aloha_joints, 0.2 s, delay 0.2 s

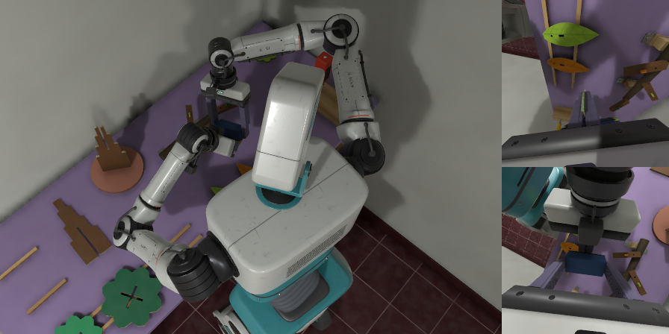R joints 115 30 -110 97 -55 84 125, 400 -104 215, -24 8 -97, 88 44 -18, 89. L joints 49 11 -54 115 -122 92 19, 379 -95 150, 11 -54 -83, 88 44 -18, 3. Torso joints 384. Base. Camera -269 353 1422, 38 -31 -87, -60 -80 2
[0.863, 0.201, -0.934, 2.012, -2.137, 1.612, 0.338, 0.02, 2.013, 0.517, -1.912, 1.691, -0.952, 1.470, 2.175, 0.69, 0.384, 0.000, 0.000, 0.000]

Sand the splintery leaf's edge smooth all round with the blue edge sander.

[0.863, 0.202, -0.934, 2.013, -2.137, 1.611, 0.337, 0.00, 1.992, 0.541, -1.928, 1.709, -0.978, 1.449, 2.163, 0.62, 0.385, 0.000, 0.000, 0.000]
